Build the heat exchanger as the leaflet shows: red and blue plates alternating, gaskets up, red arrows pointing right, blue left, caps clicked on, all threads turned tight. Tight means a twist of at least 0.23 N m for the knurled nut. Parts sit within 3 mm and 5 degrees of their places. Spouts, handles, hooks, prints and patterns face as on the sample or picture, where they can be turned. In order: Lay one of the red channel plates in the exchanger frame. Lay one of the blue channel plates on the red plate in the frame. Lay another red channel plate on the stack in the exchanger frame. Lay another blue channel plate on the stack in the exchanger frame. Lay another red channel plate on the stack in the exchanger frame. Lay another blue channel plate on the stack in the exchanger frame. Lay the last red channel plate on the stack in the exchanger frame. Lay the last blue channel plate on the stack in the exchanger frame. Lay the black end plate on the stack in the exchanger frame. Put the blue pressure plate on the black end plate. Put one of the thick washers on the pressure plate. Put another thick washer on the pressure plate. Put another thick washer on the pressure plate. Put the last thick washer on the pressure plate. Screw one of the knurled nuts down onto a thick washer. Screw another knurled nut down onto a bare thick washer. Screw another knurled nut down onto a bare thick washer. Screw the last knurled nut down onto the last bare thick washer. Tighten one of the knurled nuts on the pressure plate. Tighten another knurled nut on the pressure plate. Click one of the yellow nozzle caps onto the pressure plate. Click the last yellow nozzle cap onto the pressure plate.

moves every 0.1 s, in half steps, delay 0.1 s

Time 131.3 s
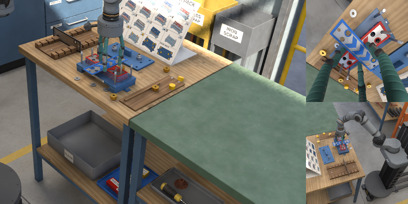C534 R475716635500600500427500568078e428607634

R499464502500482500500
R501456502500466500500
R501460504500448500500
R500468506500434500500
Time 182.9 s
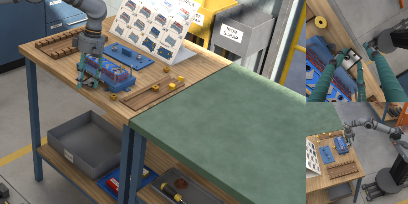C534 R454728613490598482451479415065e409635612

R510500507501496498500
hold
R497500495502500499500
R489500486504500499500
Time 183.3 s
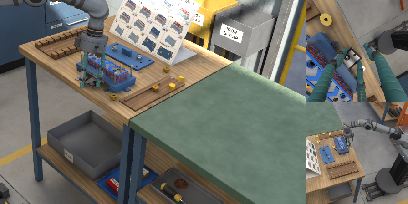C534 R456728615491598482454480414065e409639613

R478500470504504499500
R465498458502508499500
R448498445501512498500
R434498436500516500500
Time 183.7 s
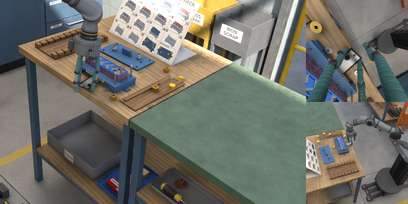C534 R450728607491598484450482415065e408629609

R425498436501518502500
R423498435501518502500e474450467
R426500442499516502500e475460472
R430500454499516502500
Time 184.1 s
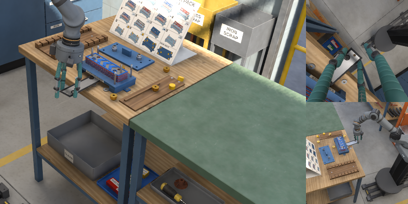C534 R437728594490599486440483422065e403615601

R448498465499512504500
R465498477499508502500
R483500488499504502500
hold
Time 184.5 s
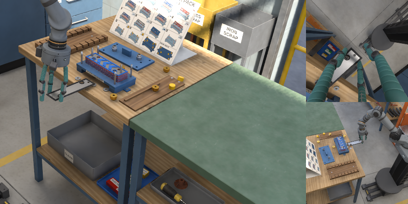C534 R425728586488598487433482428065e399609596

hold
hold
hold
hold
hold
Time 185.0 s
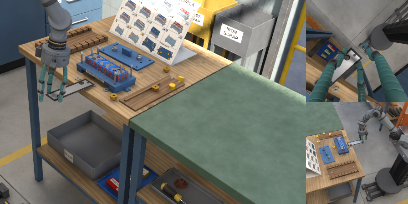C534 R425728586488598487433482428065e399609595

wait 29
R500498500
R500488500501506498500
R500474500503516497500
R499452502505528497500
R499434502507540496500
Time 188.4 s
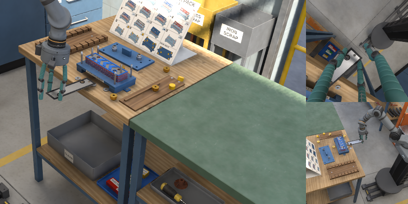C534 R425726586488598487431483430065e397607595

R503434505509550497500
R504448507511556497500
R509482513513558500500
R511512520513558500500
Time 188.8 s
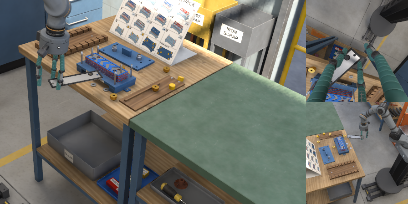C534 R425712587489599499409489460065e391599591

R512536522512558502500
R513548525511558503500
R513554525511558505500
R515556525513556506500
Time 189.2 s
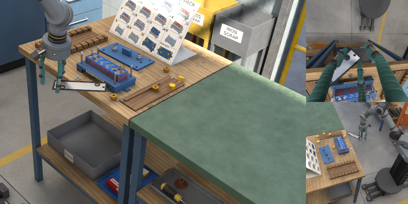C534 R428718592489599513401488503065e395604587

R513554527512556508500
R513554527512558508500
R513554527514556510500
R513554525512556514500
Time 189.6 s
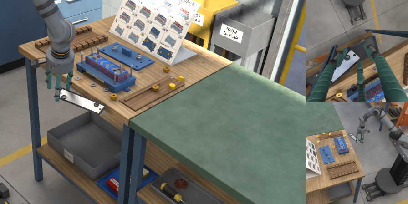C534 R431730598490596526412479544065e402614584

R513554525514556517500
R513552525514554517500
R513552525513554519500
R513554525513552521500
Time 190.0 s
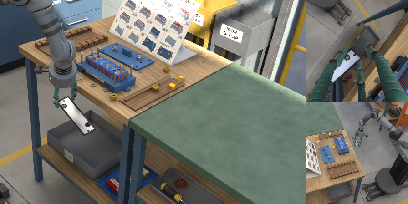C534 R433741603491592538437465569065e407627581

R511550520511544520500
R508544515510536516500
R503532509507526511500
R501520504503516505500
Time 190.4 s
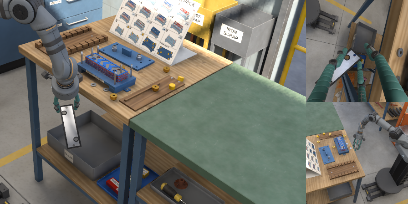C534 R436752608492587549472451582065e411640578

R502508501
hold
R500500500500500500500
hold
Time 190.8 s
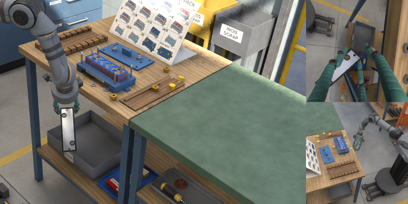C534 R437756609495585552483448583065e411643577

hold
hold
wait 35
R506498493501496498500
R513496485499492496500
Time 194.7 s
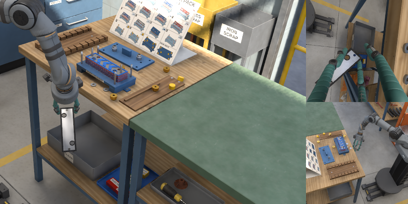C534 R437756609494585553483447583065e411643577

R523492471498488491500
R534488464499482489500
R540486456500478485500
R541486454500478485500
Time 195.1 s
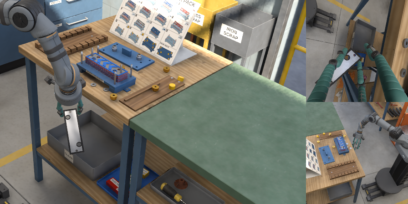C534 R441754604494585552472449581065e412645573

R539486455500480485500
R537486461498480485500
R528490471499486489500
R518496482500490494500
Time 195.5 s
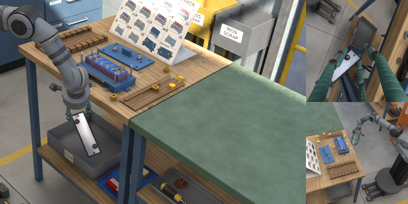C534 R450751594495586551453453575065e412648567

R509498490
hold
hold
hold
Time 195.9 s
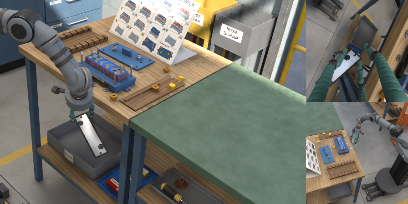C534 R452751592495586551449454573065e412650565

hold
hold
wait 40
R500490500
R500478500499498498500
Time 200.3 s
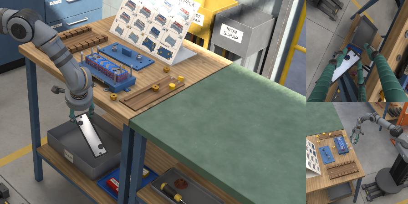C534 R452751592495586551449454573065e412649566

R501462498495490494500
R497448495493480489500
R495438490490468484500
R492436485487458481500
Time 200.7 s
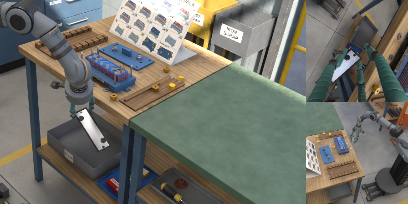C534 R452743591496588548441459570065e411641567

R489438480485452479500
R487442479485448479500
R488444478485446481500
R488444478484446483500
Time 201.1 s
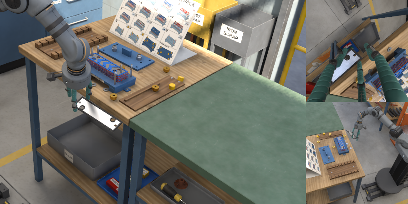C534 R450729587497593537415478548065e408625570

R488444478484446485500
R488444478483446487500
R488444478484444489500
R488444478484444491500
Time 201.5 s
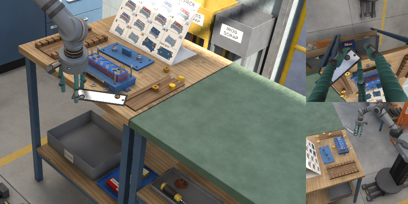C534 R447717582496597524401494511065e402613574

R489442476484444491500
R488446478485444493500
R487460479485444495500
R491482483484446497500
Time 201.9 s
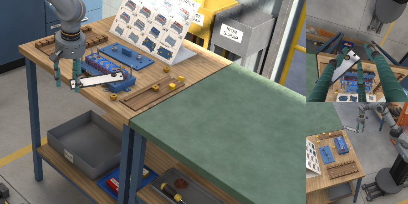C534 R444705577496599510405500468065e396604577

R495514488484446499500
R497546491485444502500
R499574496485444502500
R501586498485448502500
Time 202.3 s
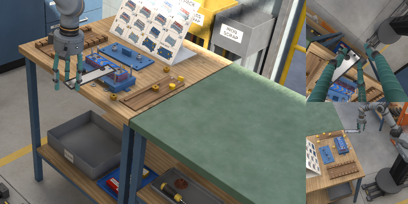C534 R443707574495600497427494432065e396603581

R500580500487454502500
R499566502491462503500
R500544500496476501500
R500524500498488499500
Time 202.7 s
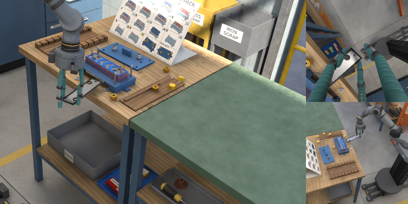C534 R443723573496599486453485413065e403612585

R498510499
R500502500500498500500
hold
hold
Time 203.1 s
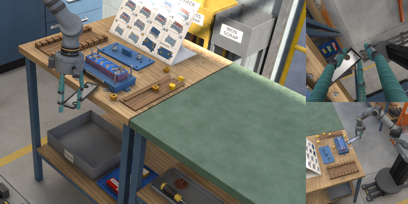C534 R443728573497599483461483409065e404614586

hold
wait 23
R507498511
R515498521498498499500
R526500533498496499500
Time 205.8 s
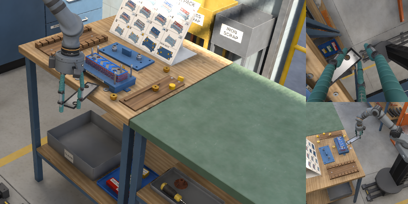C534 R443728573497599483461483409065e404614586

R535500542500494500500
R541500550500492500500
R542500554500490500500
R538500555500492500500
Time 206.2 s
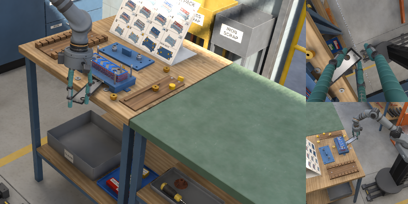C534 R449727581497598482464482408065e407619592

R532500553501492498500
R527500548499494498500
R521498540498496499500
R515500532498496501500
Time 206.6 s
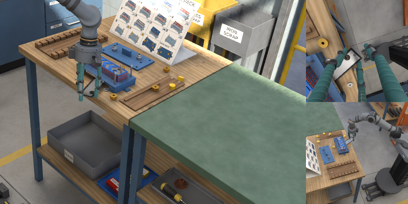C534 R457727593498598482470482406065e409626600

R510500524
R507500519498498499500
R504498516496500501500
R500498515496500501500
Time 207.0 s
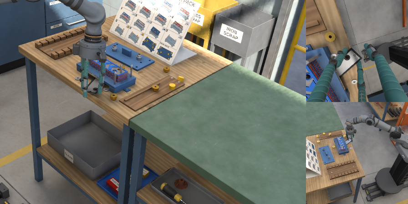C534 R460727600497598479472480406065e409631604

R498500512
R497500510
R497500510498500501500
R501500511
